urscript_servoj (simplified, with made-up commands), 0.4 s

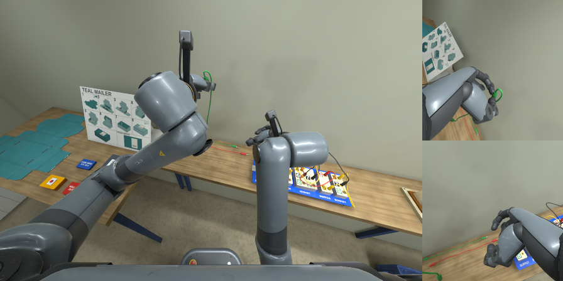R joints -1 -8 -21 144 -21 -96 72, 479 -153 250, 44 56 -70, 66 -73 -17, 19, tips 17 22 107, 26 71 109, 6 44 75, -13 40 67. L joints 44 26 -39 138 1 -104 140, 522 7 431, 64 -70 -32, -67 -71 21, 0, tips 17 -36 108, 25 -57 109, 6 -45 63, -14 -43 56. Torso joints 719. Base. Head 0 48. Camera 129 -1 623, 67 0 -74, 0 -100 0
right: servoj([-0.0253, -0.1476, -0.3657, 2.5047, -0.3597, -1.6702, 1.2595])
right: rq_move(205)
right: set_thumb([0.017, 0.022, 0.107])
right: set_index([0.026, 0.071, 0.109])
right: set_middle([0.006, 0.044, 0.075])
right: set_ring([-0.013, 0.040, 0.067])
left: servoj([0.7676, 0.4472, -0.6840, 2.4031, 0.0117, -1.8066, 2.4414])
left: rq_move(255)
left: set_thumb([0.017, -0.036, 0.108])
left: set_index([0.025, -0.057, 0.109])
left: set_middle([0.006, -0.045, 0.063])
left: set_ring([-0.014, -0.043, 0.056])
set_torso([0.719])
set_base([0.000, 0.000, 0.0000])
set_head([-0.0016, 0.8361])

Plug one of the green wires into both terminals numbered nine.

right: servoj([-0.0254, -0.1477, -0.3681, 2.5046, -0.3618, -1.6704, 1.2605])
right: rq_move(204)
right: set_index([0.027, 0.071, 0.109])
right: set_middle([0.006, 0.043, 0.075])
left: servoj([0.7650, 0.4487, -0.6808, 2.4057, 0.0141, -1.8056, 2.4399])
left: set_thumb([0.020, -0.049, 0.100])
left: set_index([0.024, -0.045, 0.102])
set_base([0.000, 0.000, 0.0001])
